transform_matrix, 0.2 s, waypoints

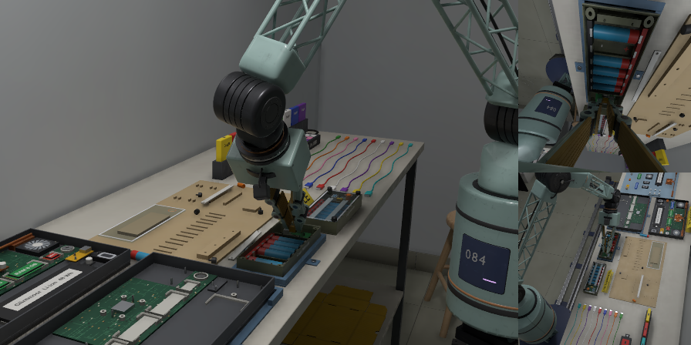R 633 -137 880, -57 -30 -77, 46 -89 0, 13. Base. Camera 1403 696 1299, -61 -74 -28, -78 63 2
matrix: 0.681 0.460 -0.569 0.633 0.351 -0.888 -0.298 -0.137 -0.642 0.003 -0.766 0.880; gripper: 0.013
base: 0.000 0.000 0.000

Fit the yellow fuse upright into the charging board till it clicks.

matrix: 0.681 0.455 -0.574 0.632 0.346 -0.890 -0.296 -0.138 -0.646 0.003 -0.764 0.870; gripper: 0.007
